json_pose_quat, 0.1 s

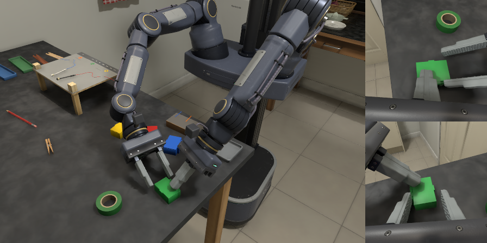R 724 96 37, 30 81 -50, 94 -35 -1, 50. L 718 145 41, 62 -29 -73, -42 -91 0, 0. Camera 1122 426 603, -67 -44 -59, -57 82 2
{"right": {"position": [0.724, 0.096, 0.037], "rotation": [0.285, -0.714, -0.492, -0.408], "gripper": 0.050}, "left": {"position": [0.718, 0.145, 0.041], "rotation": [0.079, 0.908, -0.202, 0.358], "gripper": 0.000}}

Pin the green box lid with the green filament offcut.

{"right": {"position": [0.714, 0.081, 0.053], "rotation": [0.266, -0.734, -0.469, -0.412], "gripper": 0.010}, "left": {"position": [0.712, 0.141, 0.059], "rotation": [0.096, 0.899, -0.232, 0.358], "gripper": 0.001}}
